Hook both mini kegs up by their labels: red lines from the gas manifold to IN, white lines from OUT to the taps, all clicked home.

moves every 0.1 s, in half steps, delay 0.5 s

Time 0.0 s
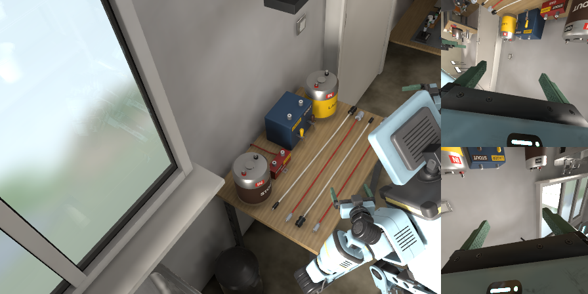C550 R644834567401506508492509401110e736899561 L562827460495528596400496496110e519872392

hold
R500496500 L500496500
R502486499e514478495 L502486499e502486499
R501472497e522460493 L501474497e502474499
R501458497e522448493 L501460497e502464496
R500450500e517442496 L502452499e504454492
R500440500501500502500e513434498 L502440499501500502500e505444487
R502446499e511442498 L502446499e505450489
R502458499e508454494 L500458500e502462496
R500460500e507456493 L500462500e502464499
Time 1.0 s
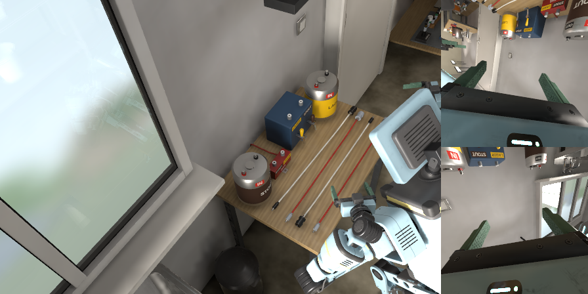C550 R644831567401506508493509401110e738894560 L562824460495528596400496496110e519869392

R500456500e507450493 L500456500e503458498
R502452499e508448494 L500452500e502456496
R502458499e509452492 L502458499e502462499
R500458500e509452492 L502458499e503460498
R500458500e508452490 L500458500e503462498
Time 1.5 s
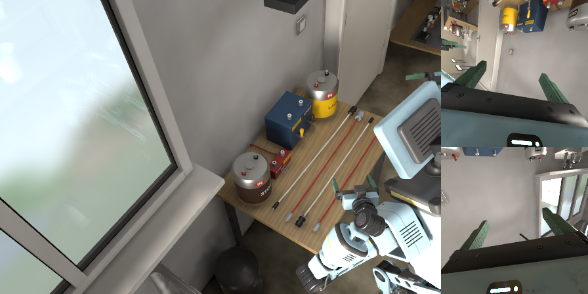C550 R644816566400505508493510401110e741879560 L562809459495528596400496496110e520856389

R500458500e509450489 L498456501e503462498
R499464503e510454486 L498462501e503466501
R498474504e514460481 L499472503e501474509
R498490504499500498500e513472484 L498486504499500498500e500488510
R498502504e509488492 L496498505
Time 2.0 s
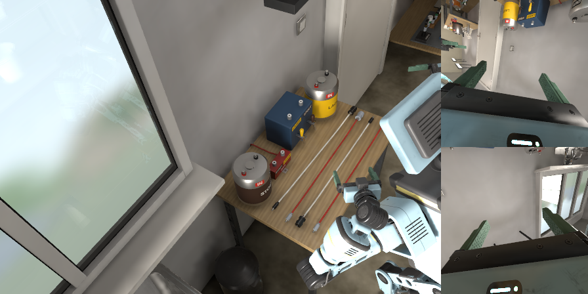C550 R644804566400505508493510401110e743865558 L563797459495528596400496496110e521844388

R498506504
hold
hold
hold
B500501502
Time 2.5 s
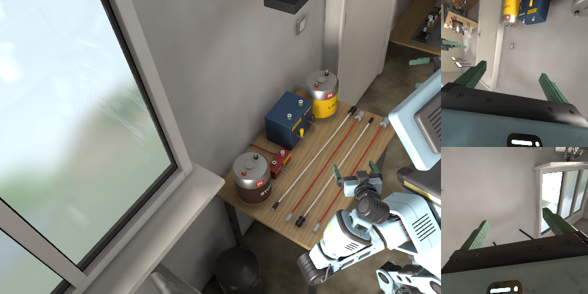C550 R644797567401506508493509401110e746854554 L562790460495528596400496496110e522836390

B502505508
B504512518
B506519530
B507525539
B508530547
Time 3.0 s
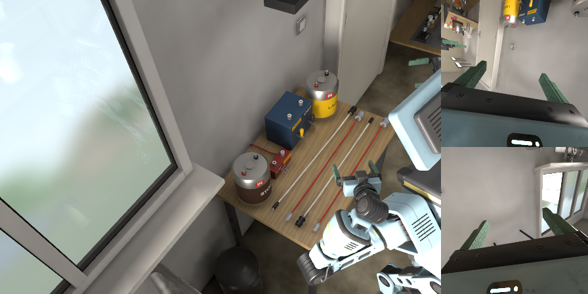C550 R644798567401506508493509401110e746854553 L562790460495528596400496496110e522837390

L499500498 B509533551
B509534554
B509535554
B509533552
B508530547
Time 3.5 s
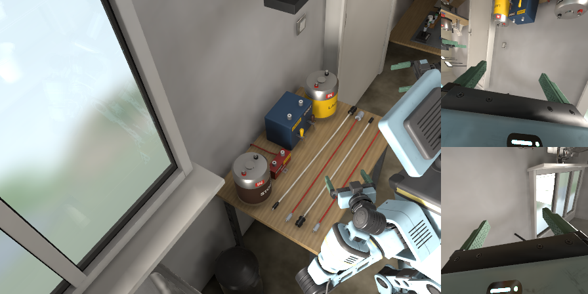C550 R626798564400506500501509400110e730854558 L553790450487528595401496488110e519837377

B507525539
B506520531
B504513521
B501505510
hold
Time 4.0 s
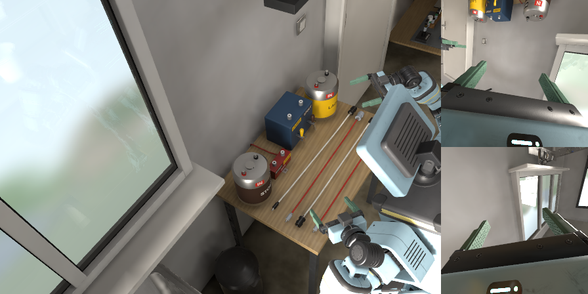C550 R581798547403506478522509403110e688854564 L534790420467528590406496467110e517837344

hold
hold
hold
hold
hold
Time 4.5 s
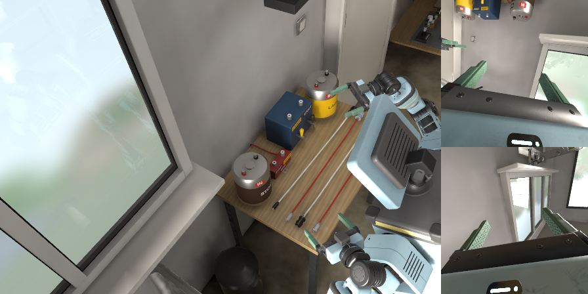C550 R565798537405506470530509405110e666854563 L529790407460528587409496459110e518837328

hold
R492512506495496503500 L502486511497506492500
R482526512488490508492 L505472521494514485492
R476544521476484514500 L508460540493528476500
R471554529465480519492 L508454555496540469492
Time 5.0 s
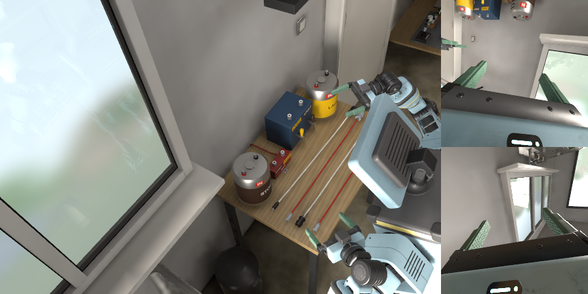C550 R566798538405506471530509405110e666854563 L529790408460528587409496459110e518837328

R476558536455478523500 L504462555506548467500
R486554536451480524492 L497474546518552466493
R496548537448484523500 L488492525531554467500
R503536537445488523492 L483504507538548467492
R506530537444492521500 L483514504539542461500e448640569
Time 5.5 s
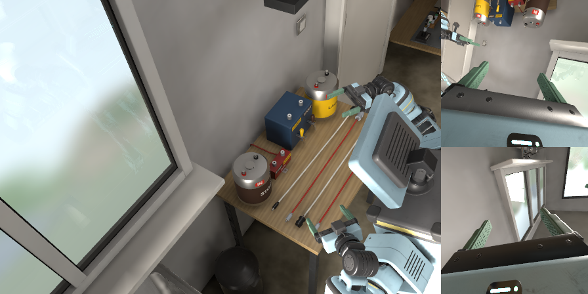C550 R562804541408495462538500407096e664863560 L531784414478536590404508473095e523828322

R510526539443494519493 L483516514537536458492e468628570
R512522543442496515500 L477514537530526448500e483600560
R511516545441498513492 L472510562521516442493e491566544
R508516548441500509500 L467514583512504436500e497540528
R505518547440502504500 L462522593505496432500
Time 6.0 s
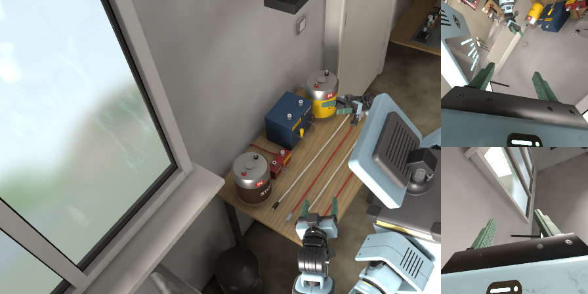C550 R560816550418461459554472421079e654889542 L529781422525518595408535517079e520834326

R504516548441504499500 L459538593500490432500
R499520549441502494500 L458554588499486431500
R491522547442502486500 L454566579502484431500
R484526547447502478500 L450574572503484433500
R475534546453504474500 L449578568501486437500
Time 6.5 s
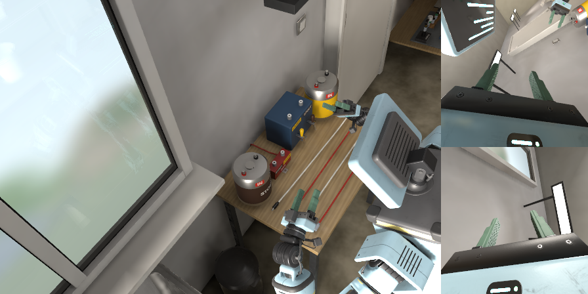C550 R563823563426434489562440449064e650901525 L521785437539473588443568546064e515857340

R470542545460506469500 L452576564498488443500
R464556543465512463500e558374603 L453582566493486447500
R463570545471516457500 L459592568485484450500
R470584545475518449500 L468608567474482455500
R487588545480518446500 L479620562463482462500
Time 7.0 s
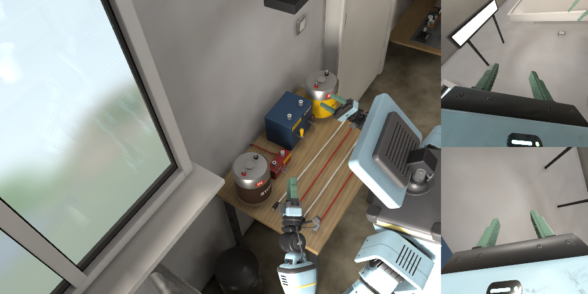C550 R560828576419446524552416486064e664897531 L509802458505456590489589545064e516862342

R509592542485514442500 L487628552453482469500
R530592538486512440500 L493634543445482472500
R554588534484512441500 L496636534440482475500
R571586527485514442500 L500632524437482475500
R580586526485514442500 L504622517436480476500
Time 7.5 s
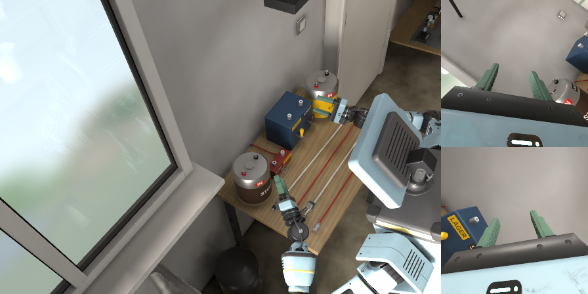C550 R551846587411488544517402508064e676866556 L498827476474472592525591534064e511860349

R584586525485516445500 L507614507435480479500
R589588524486516447500 L511610498434482482500
R591586521486516447500 L513604491434482482500
R593578524487518448500 L515596490433480483500
R597574526488518450500 L515588490433480487500
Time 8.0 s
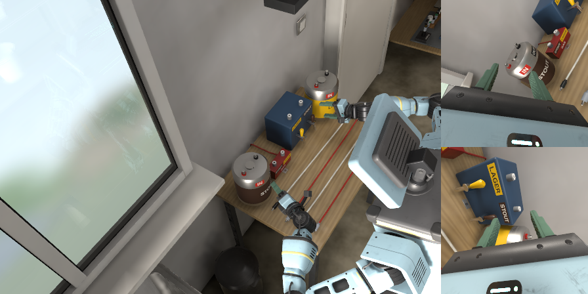C550 R563869597425539554467408521064e681847562 L497862485457528586545589493064e503852361

R598570530488518450500 L520582494434480489500
R599564539489520452500 L527578501433480490500
R591556549491520455500 L538570510433480494500
R583550555493520457500 L554560519437482496500e555508639
R566540552495516465500 L559548520447486497500e558496625
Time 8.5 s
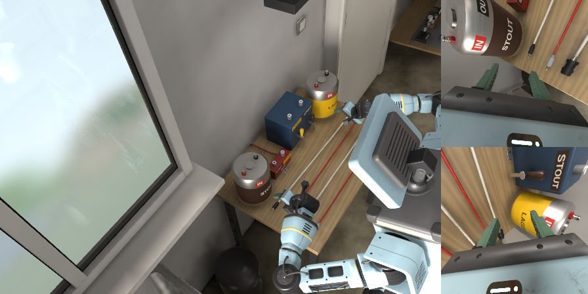C550 R588892604463574556433437539064e684843562 L499890483454577545563564456064e499850384

R546526539498512475500 L548530518466492499500e547484591
R527514523500506486500 L531516510481496501500e531486554
R509502510501502494500 L512504504493498500500e514492524
L503502501
hold
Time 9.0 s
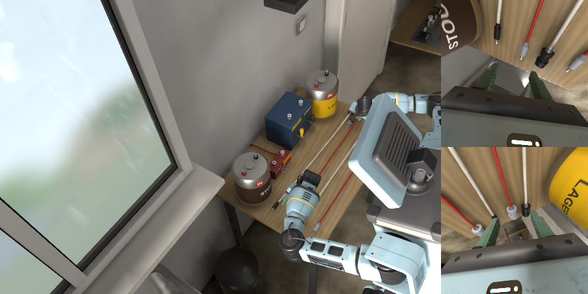C550 R612907616507586551422472556064e681845562 L509908485456589486576527441064e507852418

hold
hold
R501508509498500497487 L492510498497500495484
R501518519497502495477 L483522500492500491470
R500530532496502493500 L474536501487500485500
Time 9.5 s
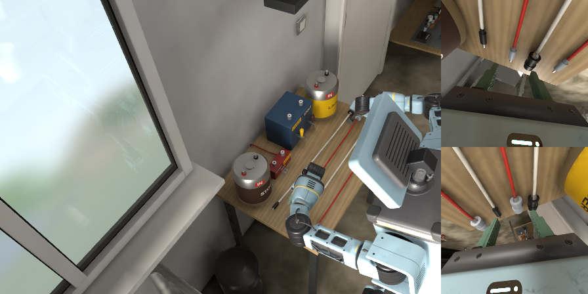C550 R617910620516585550422480560064e677847563 L515911487457586473577520440064e514849431

R500538539494500492500 L469546501485502481500
R504544534496500493500 L470550499489502483500
R507546524497500495500 L477548494493500490500
R510544518e478512500 L484546491497500495500
R508540512 L492542491
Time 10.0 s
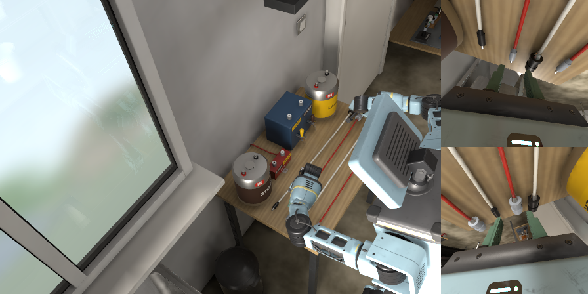C550 R617913623519585549422483561043e675848563 L512914487461587469578514439035e514850431

R504528507 L496530493
R504516502 L495516496
R501506502 L499508498
hold
hold
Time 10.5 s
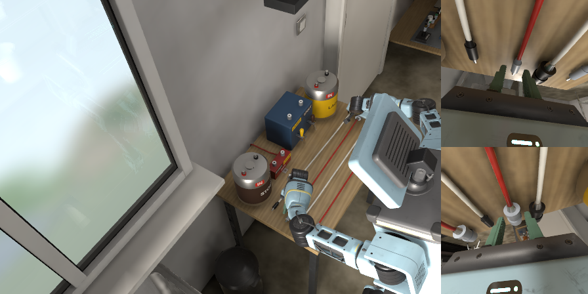C550 R618924631523586545422489561041e666854563 L506927486471588462579500439034e518856433

R500500500500500500460 L500500500500500500466
hold
hold
hold
hold
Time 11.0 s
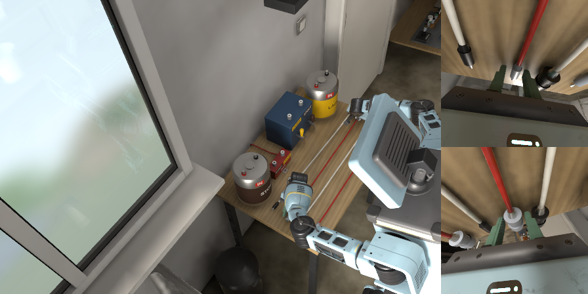C550 R619928631523586546422489561041e665855563 L505930485471588462579500439034e519858433

hold
R498484497496502505500 L502492503506498498500
R496464493490506514500 L506482506515496494500
R493434490482508524500 L507464507528492488500
R493414486477510530500 L507452507538488484500e450480437
R491396487473514535500 L502440506542486484500
R489392488470516537500 L499434506545484484500
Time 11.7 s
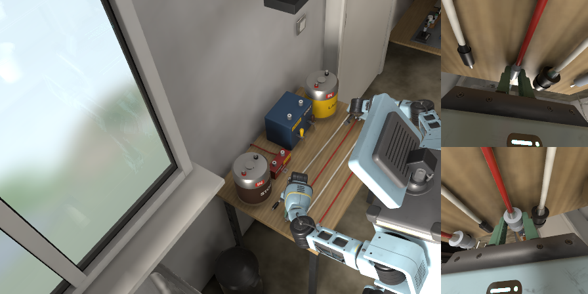C550 R619928631523586546422489561031e665855563 L505930485471588462579500439016e519858433

R484392487471516539500 L496432508546482483500
R479392487471518539500 L490430514545482481500
R474394486471518536500 L485428520544480483500
R468398485471518536500 L481428525544478483500
R462402482471518536500 L475428531544478483500
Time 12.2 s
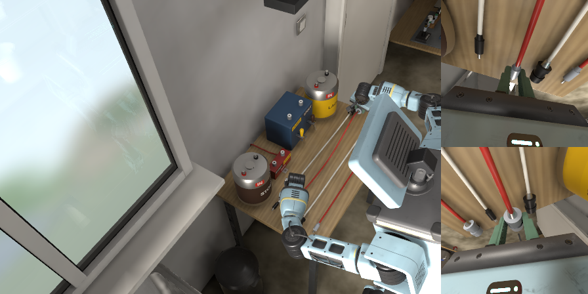C550 R617912629509594532429484568031e673847564 L507922487480596482583507445016e509854419

R458406480470520535500e487480506 L474428537543478481500e493498464
R449412474470522535500 L475430548543476481500e495500479
R440420468473522535500 L477436559542474484500
R428432457476524533500 L483444572539470486500
R422444449480526531500 L492454580537466490500
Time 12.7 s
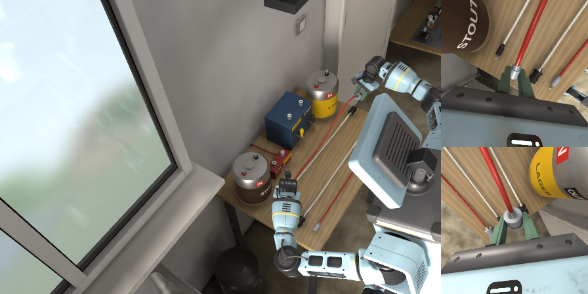C550 R611881625475597505449483584031e675839565 L504902491495597526593513467016e502853401

R415456442481528532500 L496466590535462491500
R413466438482530531500 L498478593533460492500
R410480435485532527500 L501490598529460493500
R408490435486532526500e515506494 L501504601525458495500
R404500437494530523500 L497526603522456500500
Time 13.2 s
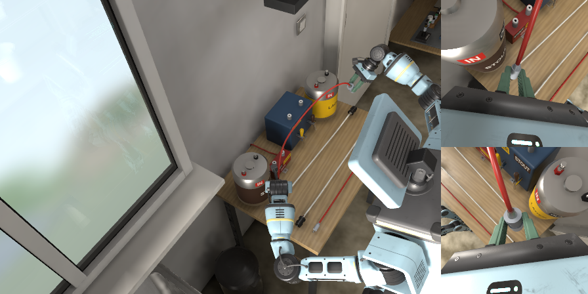C550 R597858617445583490471493596031e674837566 L498885505499580560600506494016e501854397

R406506440502530521500 L494544598518456505500
R414510444507528517500 L494562588512456511500
R430508453510526515500 L493568572507460514500
R452506468509520510500 L499562549506468513500
R472504480506512508500 L502544528504478509500
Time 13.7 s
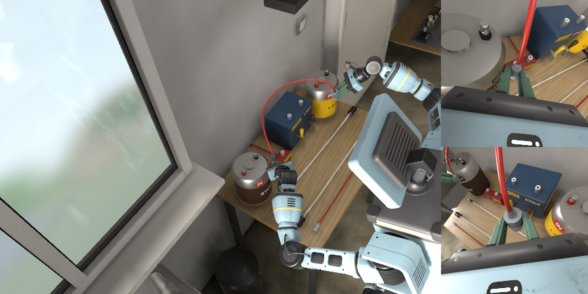C550 R576850602425566496497503600031e678839564 L497879528481562576596498526016e509862414

R487502492502506503500 L500524510
L499508503
R500500500
hold
hold
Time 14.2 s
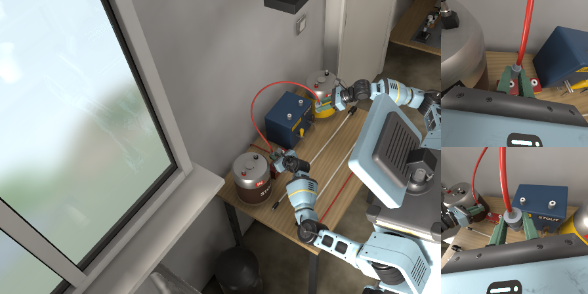C550 R553852587417552519523501597031e672844565 L496893552447548570579499561016e529869437

hold
hold
R501500502
hold
hold
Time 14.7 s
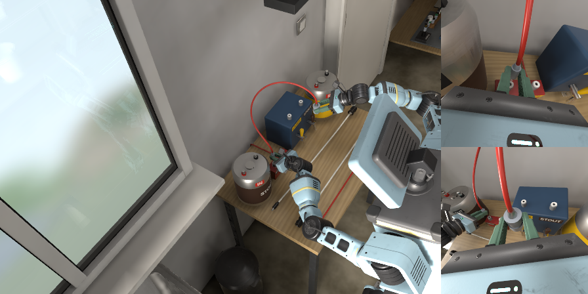C550 R551852586416550522526500597031e671845565 L495896553442546568576500565016e533869440

hold
hold
hold
L500506500
L501514497e499500498
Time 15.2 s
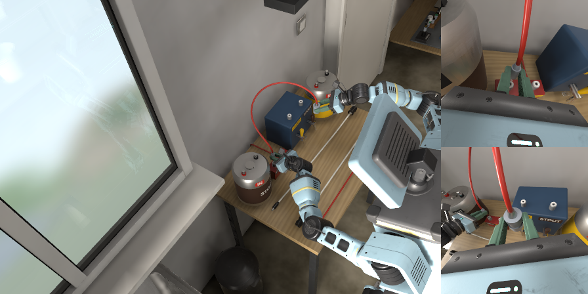C550 R551852586416550522526500597031e671845565 L495896553442546567576500565016e533869440

L501522497e501504497
L499524498e503506498
L502526499e507508500
L502522499e507506500
L500518500
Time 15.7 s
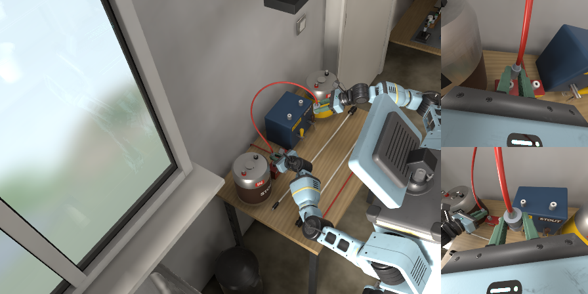C550 R551852586416550522526500597031e672845565 L495896553442546567576500565016e533869440

L497516499
L497510499
hold
hold
hold
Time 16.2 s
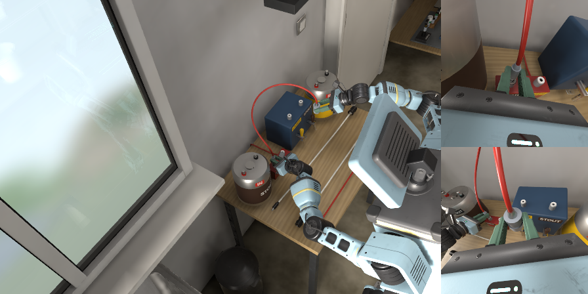C550 R552852586416550522526500597031e672845565 L496902553443546568576500565016e534871439

L497506499
L498514501497498499500
L498526501496498498500
L498532501495500496500
L498540501496500493500
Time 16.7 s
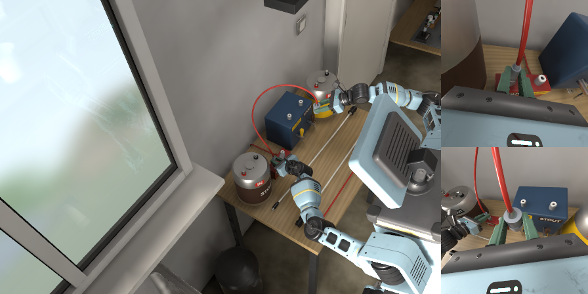C550 R552852586416550522526500597031e671845565 L496904553443546568576500565016e535871439

L498534501
L498534501
hold
hold
hold
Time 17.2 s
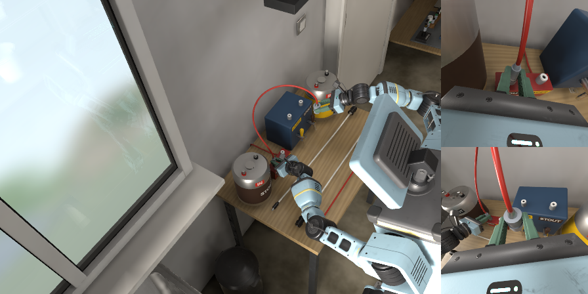C550 R552852585416550522526500597031e671845565 L496905553442546567576501565016e536871440

L498512501498500497500
L500492500499500498500
L500488500
L500488500502500499500
hold
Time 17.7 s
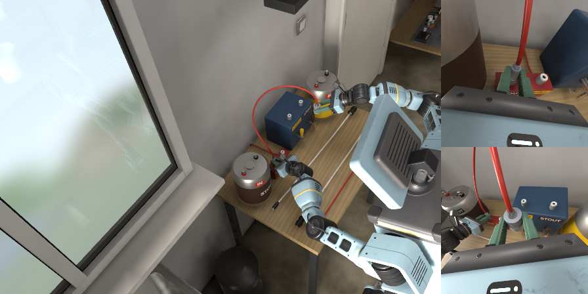C550 R552852585416550522526500597031e671845565 L496905553442546567576501565016e536871441

hold
hold
hold
hold
L500492500502500503518
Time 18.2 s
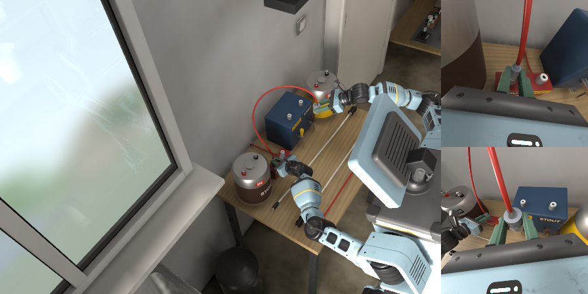C550 R552852586416550522526500597031e672845565 L496905553442547567576500565016e535872440

L500496500502500503522
L500498500
hold
hold
R499500498 L501502497
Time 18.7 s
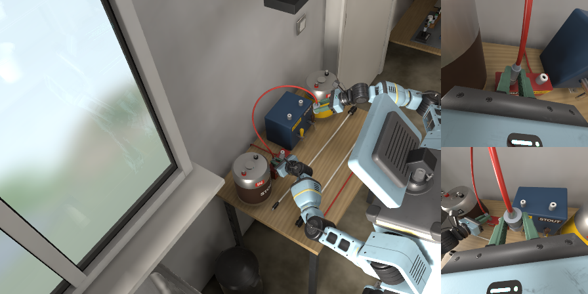C550 R551852586416550522526500597031e672845565 L496905553443547567576500565016e535872440

R487500487 L509496484
R469500472501498502500 L516488467497502499500e472516466
R445502450 L525480444488506501500e455518444
R426502434500498500500 L532476423479512502510e447514432
R412502424500496500500 L536480403471518503500e441506424
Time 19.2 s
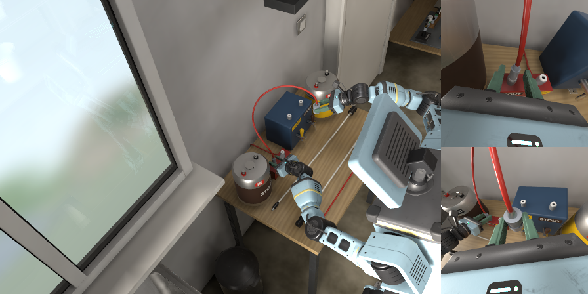C550 R551852586416550522526500597031e671845565 L496905553442546567576500565038e536872440

R407500420500496500500 L533484391462522504517
R402504416500496500500 L528492384455526504500
R402502416500496500500e392512479 L523494381455528504500
R405504420502496499500e396506474 L516500381455526504500
R403504421500496500500e396504467 L512504378453526505500
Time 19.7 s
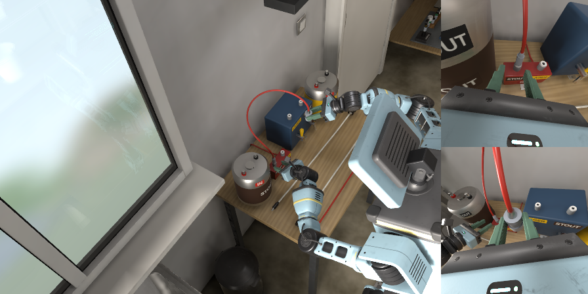C550 R539852574416550521524500597031e661849565 L502900539445552566579507560046e527875429

R403506421500496500500 L509510378452526504500
R401504422501496502500 L504508377453526502500
R400504423501496502500 L501512376453526502500
R400506423500496500500 L498514376453526505500e473464439
R398506427500496500500 L497516377453526505500
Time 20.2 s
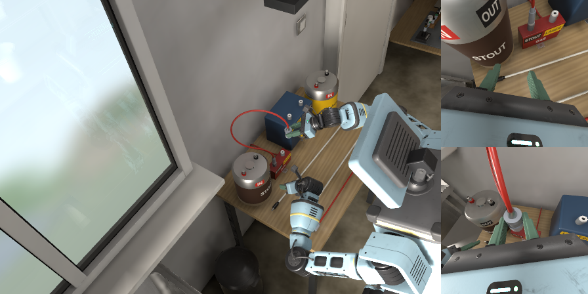C550 R513853552415550518520500598031e632853561 L509899508457574551590529534056e513871409

R398508431e414476426 L494516376452526504500
R396510440501496502500 L491520376453526502500
R400508449 L490522374455526504500
R422510466498498501500 L487526376453526505500
R449506481498498501500 L483528381453524505500
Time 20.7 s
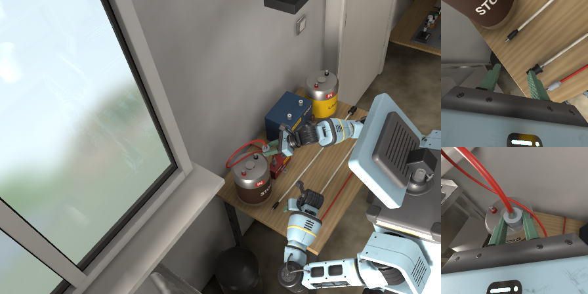C550 R486854531415550514517500599031e605853546 L510901475463589525592539497056e504863392

R475504495 L481536392456522503500
R492500503 L479542405462520504500
L481538429471516503500
L487530456481510501500e502494482
L493518478
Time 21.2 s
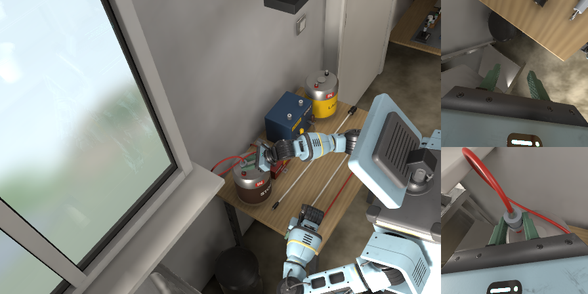C550 R461857517414550512514500599031e584845525 L507907442462592494586533460056e502857375

hold
L500500500500500500500
R500500500
hold
hold
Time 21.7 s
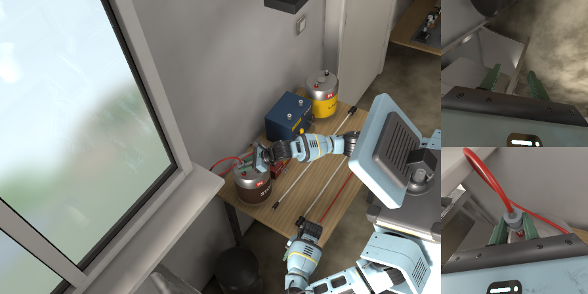C550 R460857517414550512513500599031e582844521 L503916423459588475578520441056e503855364

hold
R497498499
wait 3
R504504502
R507508503
R508512502
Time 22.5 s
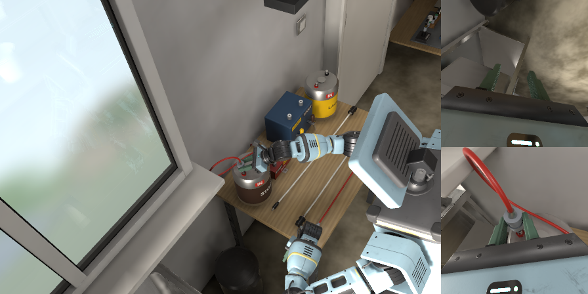C550 R459857517414550511513500599031e582844521 L503916422459588475578520441056e503855364

R507514500
R503518501
R500520500
R500518500
R500514500
R500510500
